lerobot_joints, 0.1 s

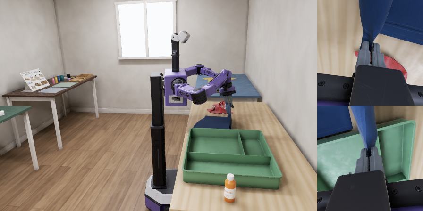R joints 91 73 105 127 -49 -121 13, 434 -275 273, 20 -4 -98, 97 -15 20, 6. L joints 96 48 78 112 -72 -89 -8, 501 154 154, 19 -3 -98, -97 16 -20, 7. Torso joints 775. Base. Camera 7 -2080 831, -5 95 -30, 100 4 -4
{"right_j1.pos": 91.2, "right_j2.pos": 73.2, "right_j3.pos": 104.7, "right_j4.pos": 126.8, "right_j5.pos": -49.5, "right_j6.pos": -120.7, "right_j7.pos": 13.2, "right_grip.pos": 7, "left_j1.pos": 96.3, "left_j2.pos": 48.1, "left_j3.pos": 77.7, "left_j4.pos": 111.7, "left_j5.pos": -72.0, "left_j6.pos": -89.2, "left_j7.pos": -7.9, "left_grip.pos": 7, "t1.pos": 775.0, "forward.pos": 0.0, "left.pos": 0.0, "turn_left.pos": 0.0}

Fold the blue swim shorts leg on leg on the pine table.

{"right_j1.pos": 90.9, "right_j2.pos": 69.0, "right_j3.pos": 104.5, "right_j4.pos": 121.9, "right_j5.pos": -51.0, "right_j6.pos": -120.3, "right_j7.pos": 11.5, "right_grip.pos": 7, "left_j1.pos": 96.0, "left_j2.pos": 47.2, "left_j3.pos": 78.0, "left_j4.pos": 108.0, "left_j5.pos": -71.9, "left_j6.pos": -89.1, "left_j7.pos": -10.1, "left_grip.pos": 7, "t1.pos": 774.6, "forward.pos": -13.0, "left.pos": 0.1, "turn_left.pos": -0.6}
